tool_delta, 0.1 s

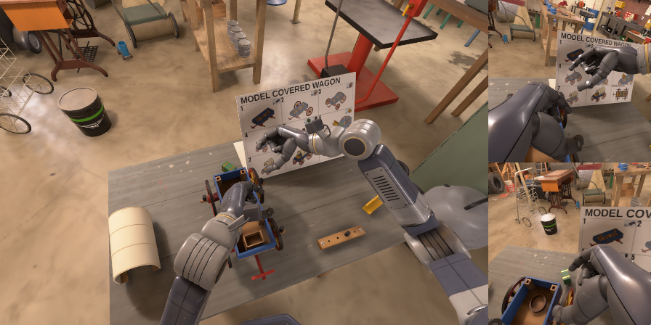R 66 511 388, -64 74 -21, -30 1 95, 41, tips 15 8 124, 15 85 125, 6 44 74, -10 40 66, -22 39 60. L 57 521 260, 71 65 27, 35 1 -94, 24, tips 15 -20 124, 15 -74 125, 7 -44 74, -10 -40 66, -21 -39 59. Base. Camera 731, 1 81 58, 100 -2 0

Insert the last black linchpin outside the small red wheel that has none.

R500500500500500500499t500500500i500500500m500500500r500500500l501500499 L524525538495500504499t500500500i500500500m500500500r500500500l500500500 B500500500
